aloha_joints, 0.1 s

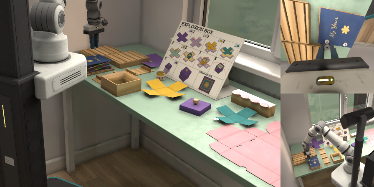R joints -16 49 98 1 33 -63, 598 158 80, 0 1 -100, -98 19 0, 20. Torso joints 576. Base. Camera -1118 -1030 713, 81 43 -40, 47 -88 3
[-0.283, 0.848, 1.711, 0.012, 0.581, -1.106, 0.18, 0.576, 0.000, 0.000, 0.000]

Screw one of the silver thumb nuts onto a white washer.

[-0.282, 0.854, 1.711, 0.012, 0.575, -1.106, 0.00, 0.575, 0.000, 0.000, 0.000]
